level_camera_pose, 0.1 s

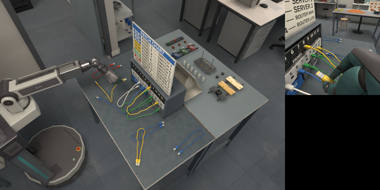R -155 1153 989, 48 82 31, 53 0 -85, 0, tips 20 42 122, 15 64 122, 7 33 70, -8 28 64, -17 31 56. Base. Camera 1400, 0 80 59, 100 0 0
R461788497548582531553500415000t500500500i500500500m500500500r500500500l500500500 B500500500

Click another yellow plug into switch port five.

R470799495547583530556499417000t498527486i505470489l500500501
